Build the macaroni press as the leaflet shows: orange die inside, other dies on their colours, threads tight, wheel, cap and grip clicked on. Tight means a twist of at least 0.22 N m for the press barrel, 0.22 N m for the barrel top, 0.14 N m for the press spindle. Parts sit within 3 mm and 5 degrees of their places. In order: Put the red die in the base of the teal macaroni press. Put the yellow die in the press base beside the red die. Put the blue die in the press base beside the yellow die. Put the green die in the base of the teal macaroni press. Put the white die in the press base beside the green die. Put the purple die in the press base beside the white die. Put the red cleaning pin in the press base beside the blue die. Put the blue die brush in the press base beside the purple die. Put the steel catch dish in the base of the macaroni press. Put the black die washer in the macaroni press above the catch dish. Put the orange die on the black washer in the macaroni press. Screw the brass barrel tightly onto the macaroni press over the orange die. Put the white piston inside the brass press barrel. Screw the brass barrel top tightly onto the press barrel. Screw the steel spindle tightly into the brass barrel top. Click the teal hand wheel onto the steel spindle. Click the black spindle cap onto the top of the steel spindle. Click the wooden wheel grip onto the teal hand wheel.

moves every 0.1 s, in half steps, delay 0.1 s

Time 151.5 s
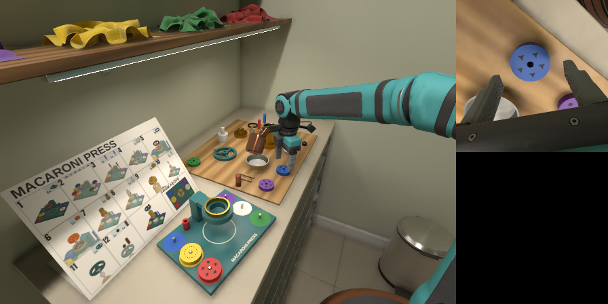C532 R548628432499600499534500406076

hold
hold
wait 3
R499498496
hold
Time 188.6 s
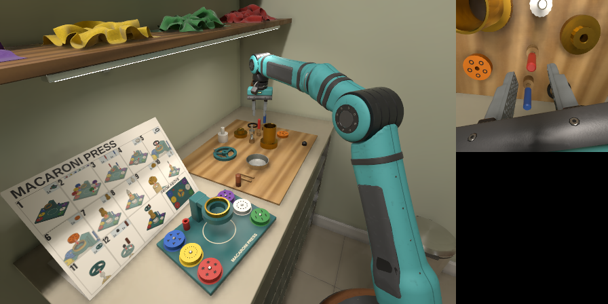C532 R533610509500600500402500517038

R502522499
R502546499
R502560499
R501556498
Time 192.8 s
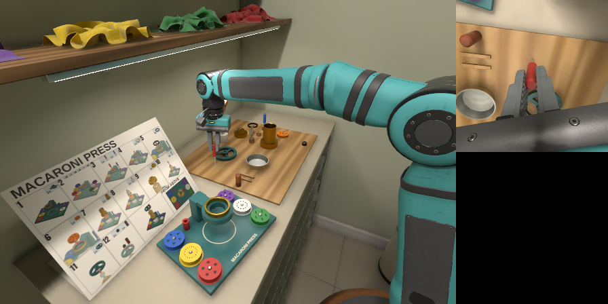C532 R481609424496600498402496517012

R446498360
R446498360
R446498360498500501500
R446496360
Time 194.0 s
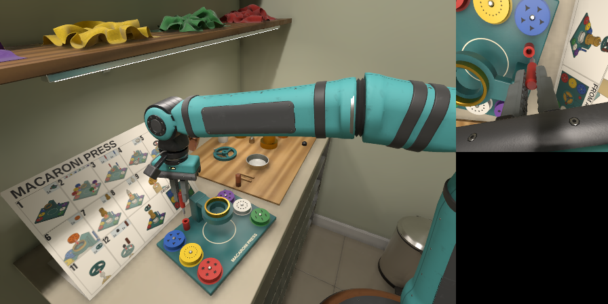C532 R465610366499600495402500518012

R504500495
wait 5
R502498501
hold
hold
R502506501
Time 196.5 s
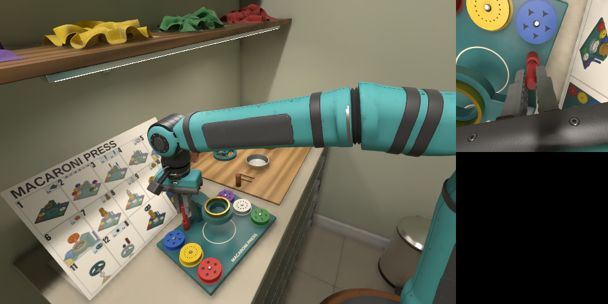C532 R465619365499600495402500518012

R500498500
R500504500
hold
hold
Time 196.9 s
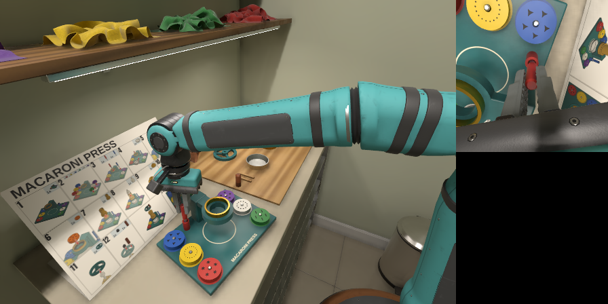C532 R465619365500600495402500518012

hold
R502498501501500502521
hold
hold
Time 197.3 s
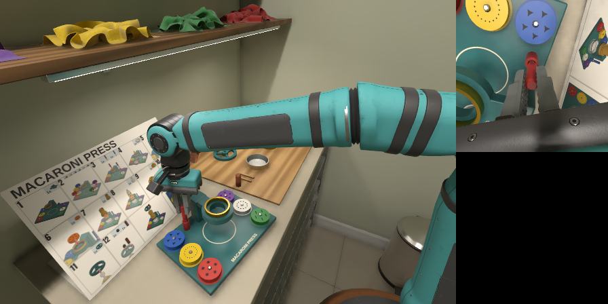C532 R465619365499600495402500518033

R502498499500500500500
R502494499
R502474499
R503450503
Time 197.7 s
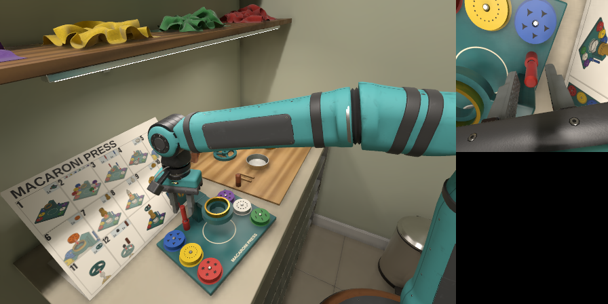C532 R465619365499600495402500518033

R511436520
R523438542
R539450577
R552460604
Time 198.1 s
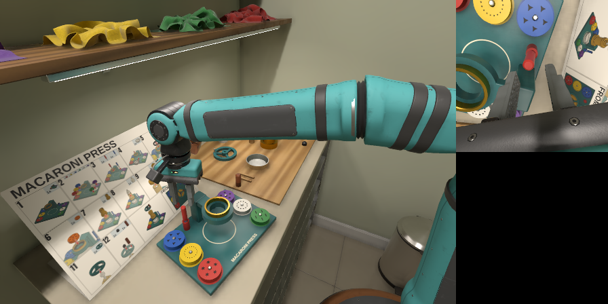C532 R467610369499600495402500518033

R560470625502500501500
R564476632
R566482633502500499500
R568484635502500499505
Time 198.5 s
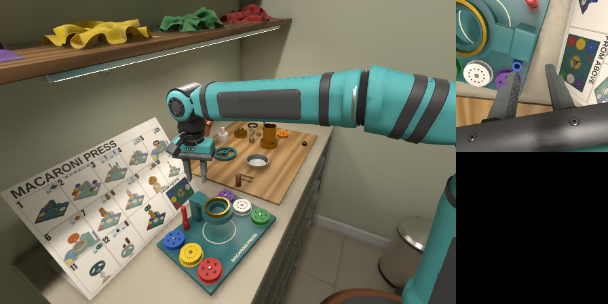C532 R476606389499600495402499518033

R568488635
R568490635
R568492635502500499500
R566492633
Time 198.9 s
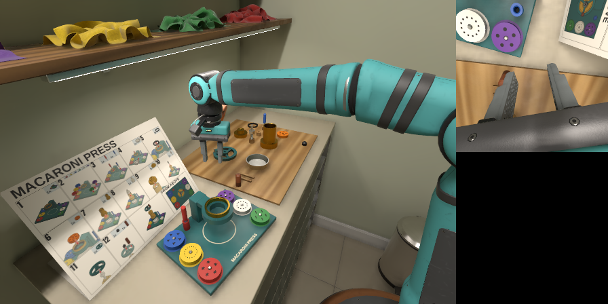C532 R486604411499600496402500518038

R566494635
R566494635504500499500
R566494635
R566496633
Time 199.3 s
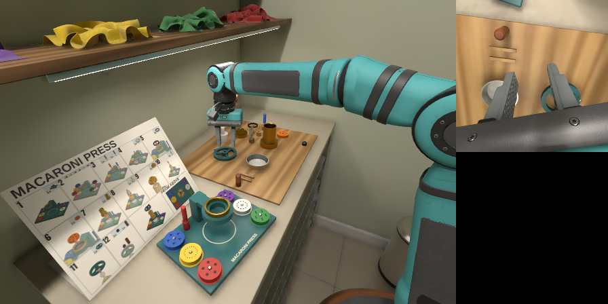C532 R497603433499600497402500518038

R566494633
R566496635
R566496635
R566498635502498499500
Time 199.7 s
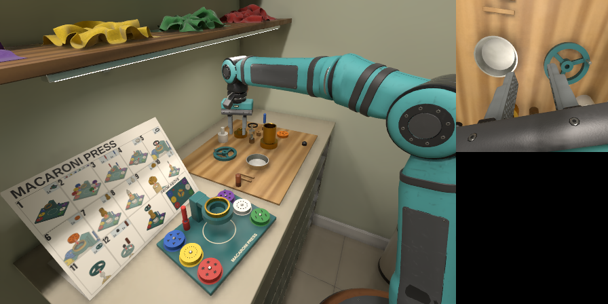C532 R508602455499600497402500518038

R566498633
R566498633
R566500633502500499500
R566502633
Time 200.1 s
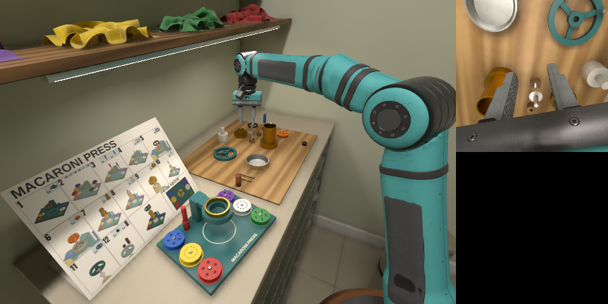C532 R518602477499600498401500517038

R566502633
R566504633504500499500
R566506633
R565510630
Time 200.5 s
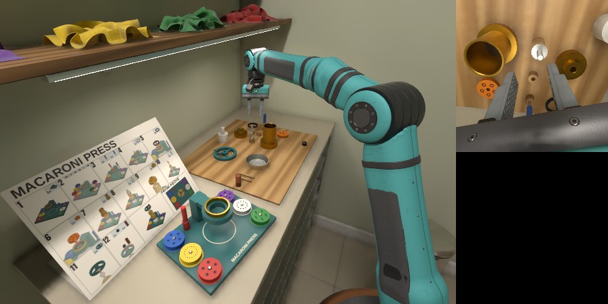C532 R529603499500600499402500517038

R564516628
R558522618
R547528594
R533528562
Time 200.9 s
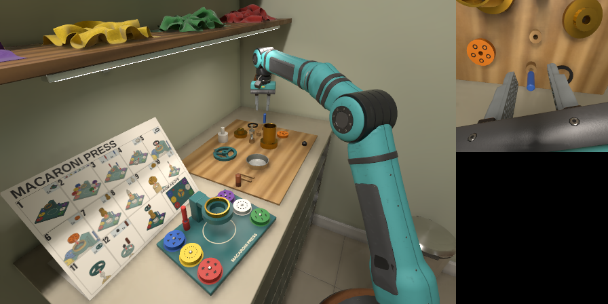C532 R539606519500600499401500517038

R518520531
hold
hold
hold
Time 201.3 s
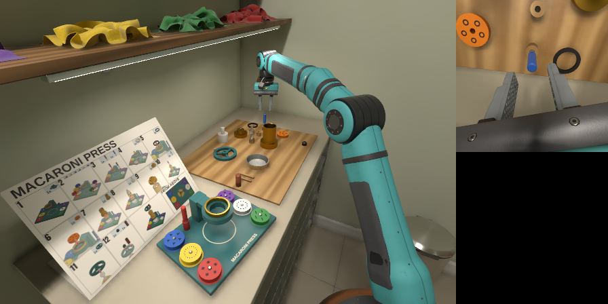C532 R542610525500600500401500517038

hold
hold
hold
R499496496
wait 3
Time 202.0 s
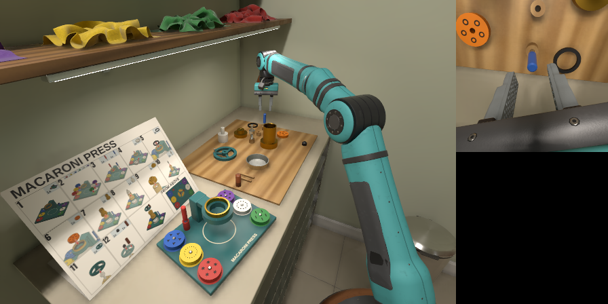C532 R542610525500600500402500517038

hold
R501522496
R501546496
R501560496
R501554498
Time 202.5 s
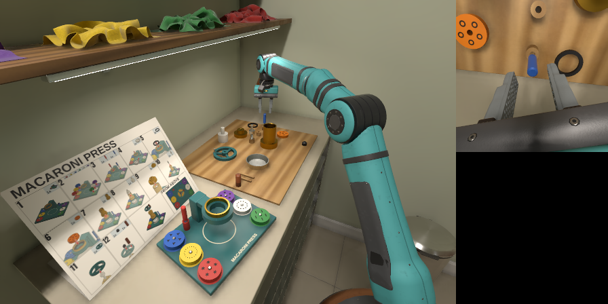C532 R542616525500600499401500517038

R501534498
R501518498
hold
hold
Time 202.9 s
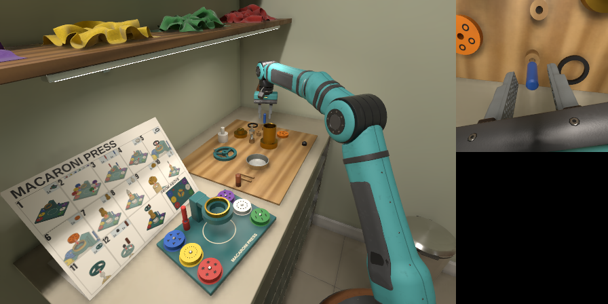C532 R542621525500600500401500517038

hold
R501496496500500500462
hold
hold
hold
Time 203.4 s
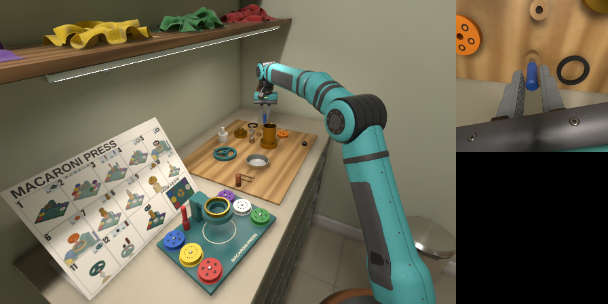C532 R542621525500600500401500517013

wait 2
R501488498
R501470498
R501452498
R501444498
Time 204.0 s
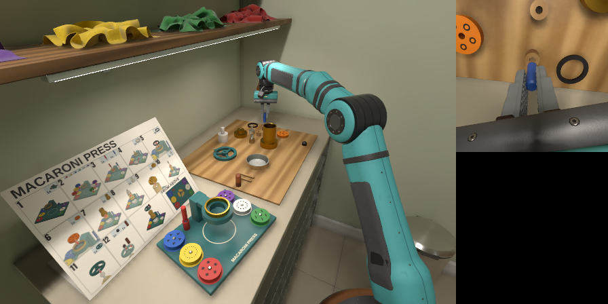C532 R542618525500600500401500517012

R501452496
R501468498
hold
hold
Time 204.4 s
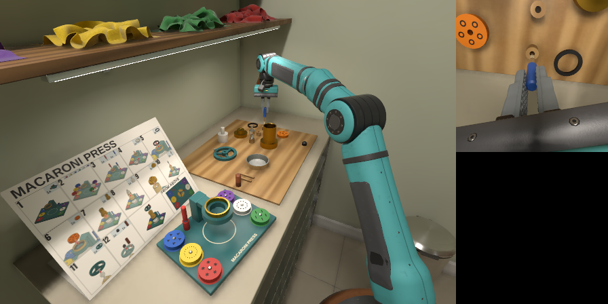C532 R542612525500600499401500517012

hold
hold
R498478485
R492460470
R483446438
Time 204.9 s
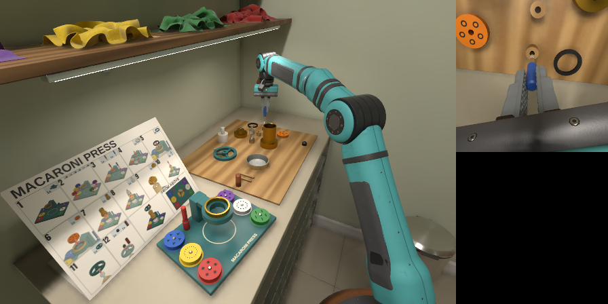C532 R541610524500600499402500517012

R473446408
R465456383
R460466369
R460476364
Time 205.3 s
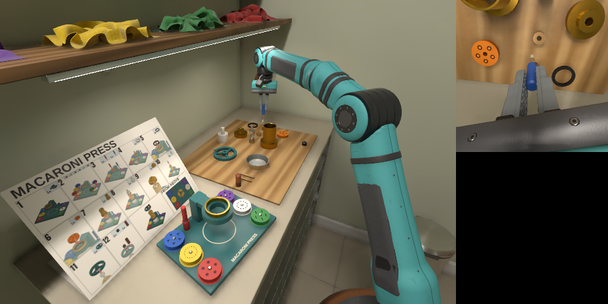C532 R537603510500600500402500517012

R458484364
R456488363
R454492363
R453494365
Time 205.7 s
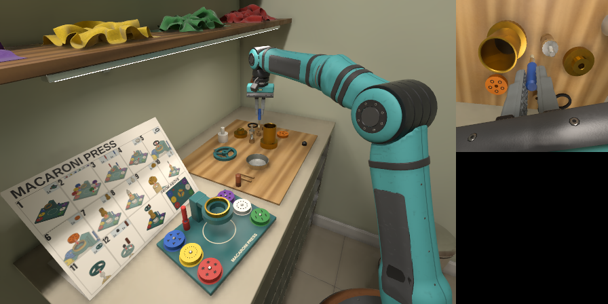C532 R529601486500600500401500517012

R451496364
R451496366
R449496365
R449498365
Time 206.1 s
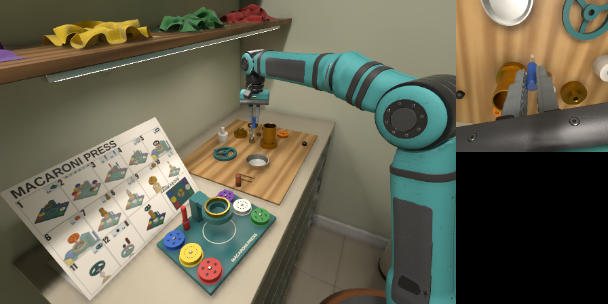C532 R521601465500600500402500517012

R447498365
R447500365
R444500366
R444500368
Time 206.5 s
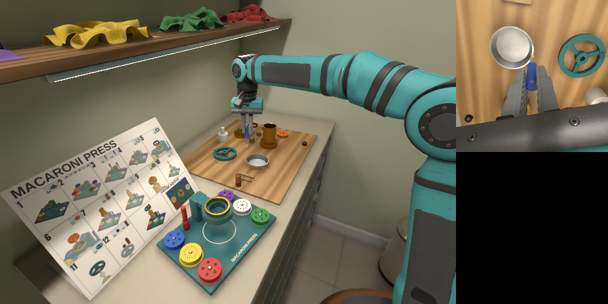C532 R512601443500600500402500517012

R441500369
R441502369
R441504369
R439504371
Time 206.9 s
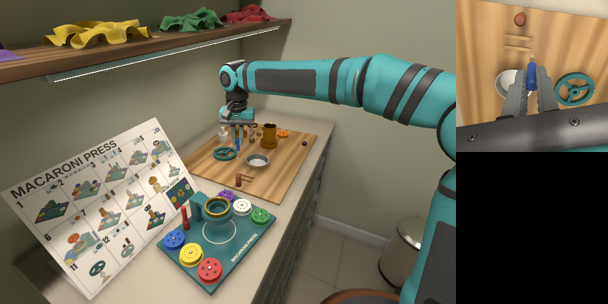C532 R502602422500600500402500517012

R437506370
R436510372
R436512374
R436518380
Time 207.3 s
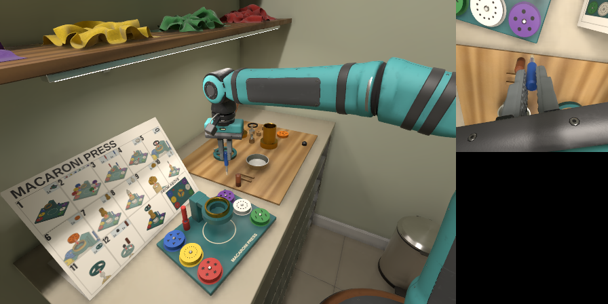C532 R492604402501600500402500517012

R441524390
R454528417
R471530445
R485522473
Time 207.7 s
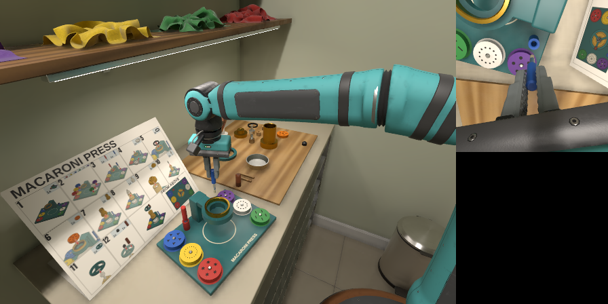C532 R484608387500600500401500517012

R493512488
hold
hold
hold
hold
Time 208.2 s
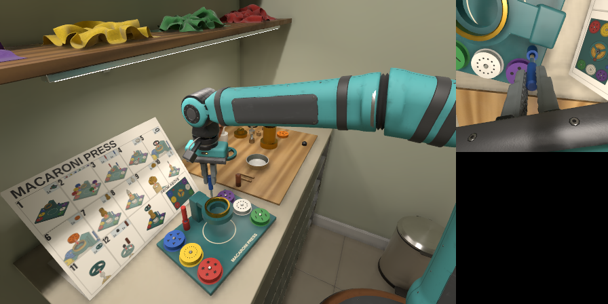C532 R483610386500600500401500517012

hold
R502498501
R504498501
hold
R502498501
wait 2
R502510499
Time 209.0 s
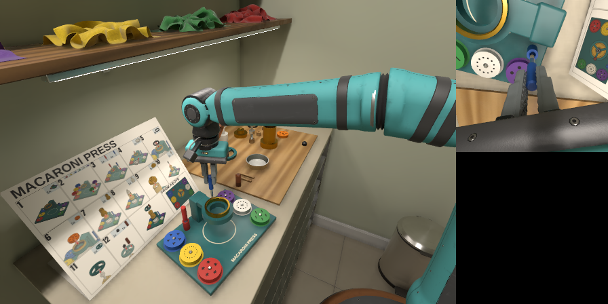C532 R483610386500600500401500517012

R502524499
R502536499
R502538501
R502536501
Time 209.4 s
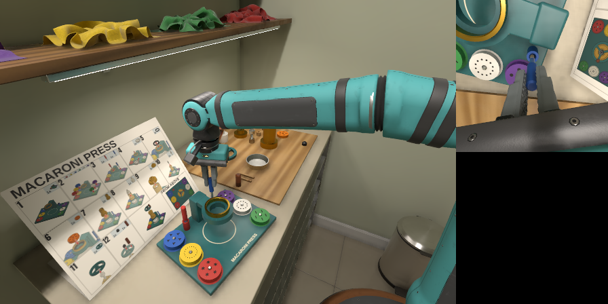C532 R483614386500600500401500517012

R502530499
hold
R502508499
hold
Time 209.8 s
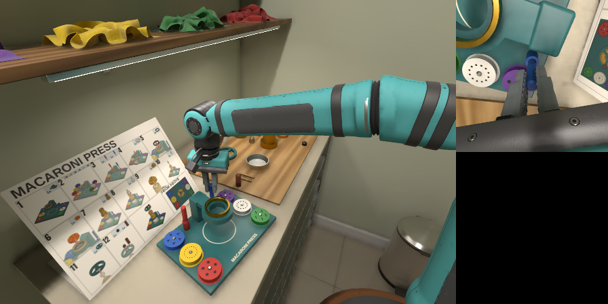C532 R483619386500600499401500517012

hold
R502500499500500500521
hold
hold
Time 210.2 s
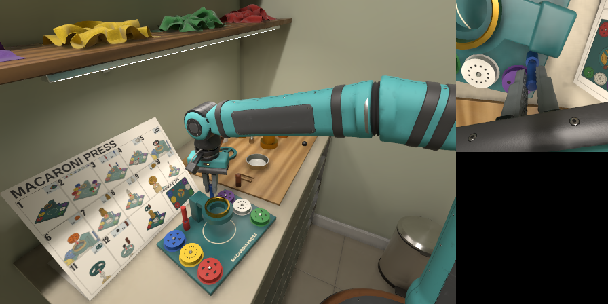C532 R483619386500600500401500517033

hold
R500494500
R501474502
R506452508500498500500
R518440522500496500500
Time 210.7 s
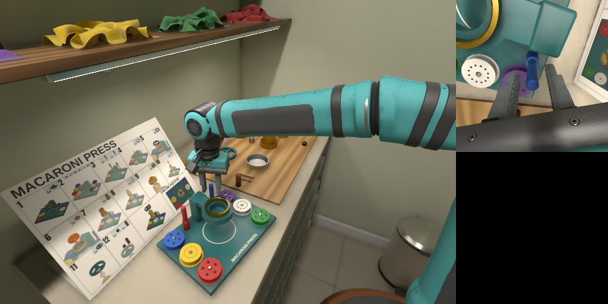C532 R483618386500600499401500517033

R531440541500492500500
R551458568500486500500
R564478591500482500540
R575500604500478500540
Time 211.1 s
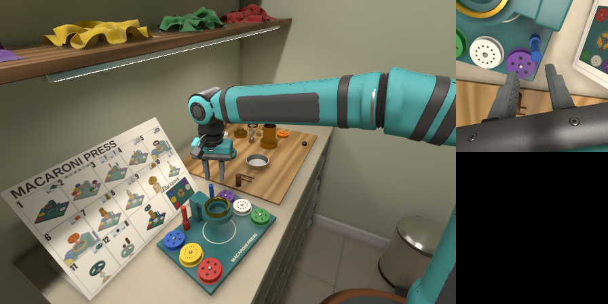C532 R488609394500600499401500512033

R580514610502478501540
R581522610502476499540
R581526610502476499531
R581528612502476499500
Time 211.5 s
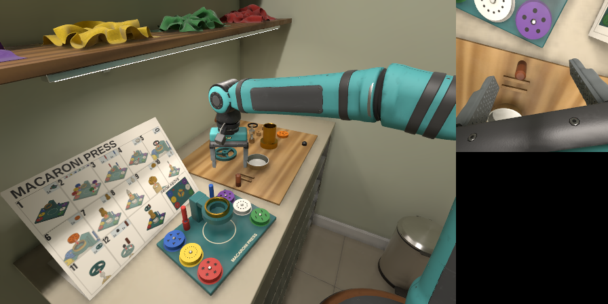C532 R500612411500600499400500499109

R579530612502478501500
R579532612502478501500
R580534610502478499500
R576538602502478499500
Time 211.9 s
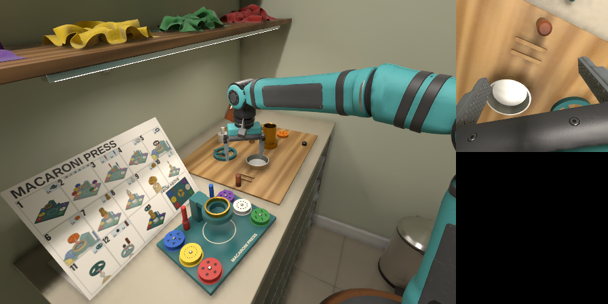C532 R513617430499600499401499487110

R568544594502480499500
R552544570501486498500
R535540544501490498500
R516526522
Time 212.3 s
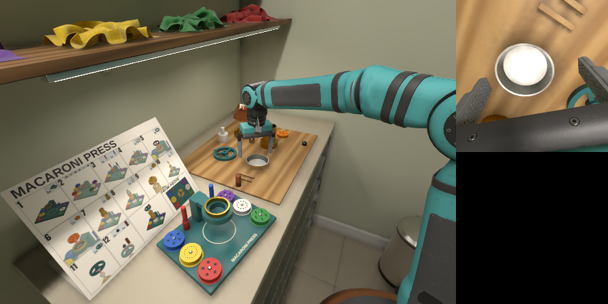C532 R523623443500600500403500477110

R508512507502498501500
hold
hold
hold
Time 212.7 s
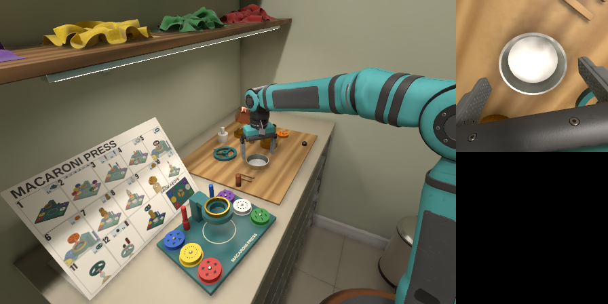C532 R525627446500600500403500475110

hold
hold
hold
R499496496
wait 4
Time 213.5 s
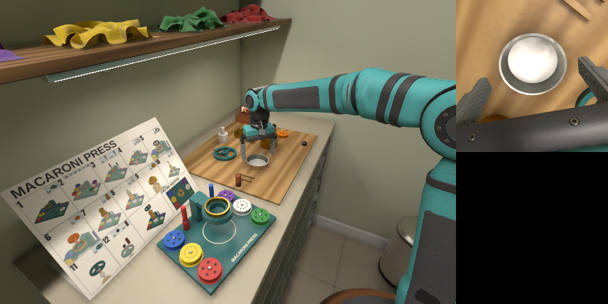C532 R525626446500600500403500475110

R499512498
R499526498
R499534498
R501532498
R501520498
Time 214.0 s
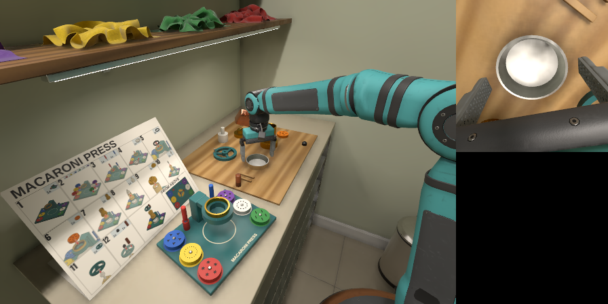C532 R524631446500600500403500475110

R501512498
hold
hold
hold
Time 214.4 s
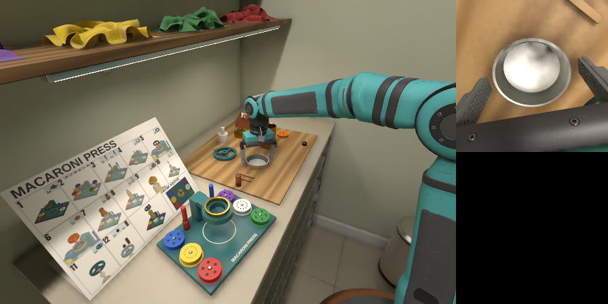C532 R524633446500600500403500475110

R501498498500500500460
R501498498500500500460
R501498498500500500460
R501496498500500500490
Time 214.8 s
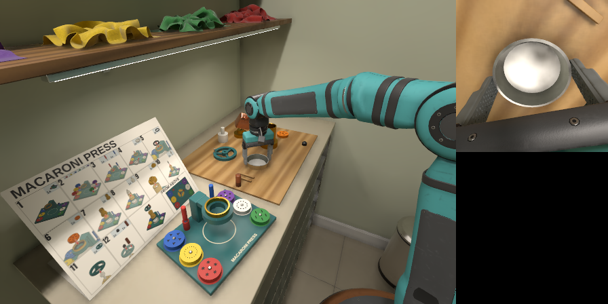C532 R524633446500600500403500475090

R501490498500500500490
R501478498500500500490
R501468496
R501462496
R501468496
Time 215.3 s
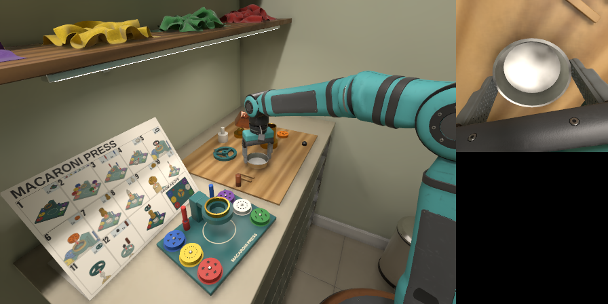C532 R524630446500600500403500475090

R501478498
hold
hold
hold
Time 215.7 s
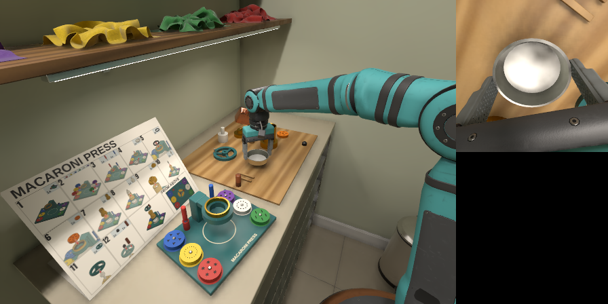C532 R524627446500600500403500475090

R502486480500496500500
R503478457500492500500
R506476418502486501500
R506484389502482501500
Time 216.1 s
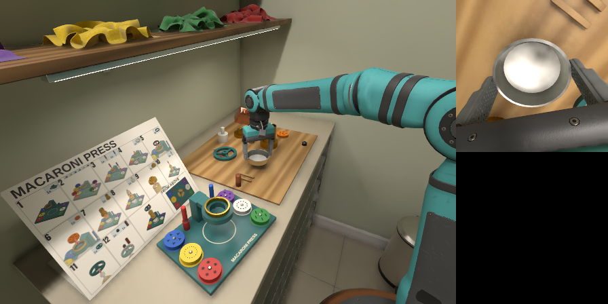C532 R525625441500600500404500472090

R507492366500478500500
R506496357500476500500
R506496356498474499500
R507498354498474499500
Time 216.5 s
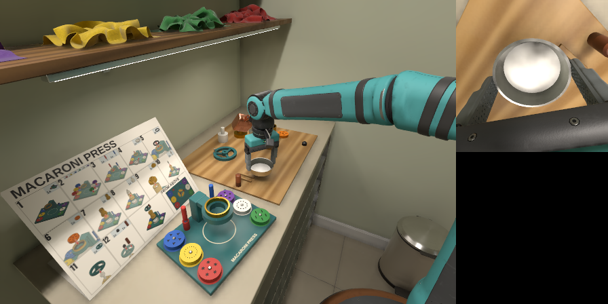C532 R525624419500600501409501459090

R509496354498474501500
R507494354499474502500
R506492356499476502500
R504490355500476500500
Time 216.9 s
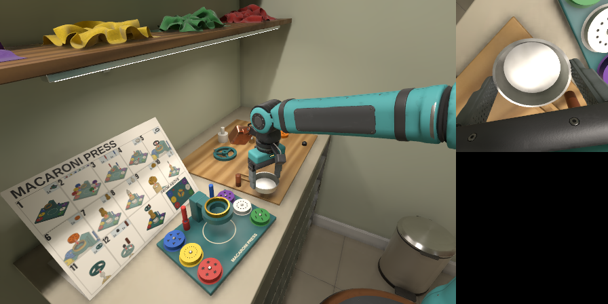C532 R526624396500600501416501446090

R498492355498476499500
R489494357498474499500
R473498360498474501500
R457498366498474501500
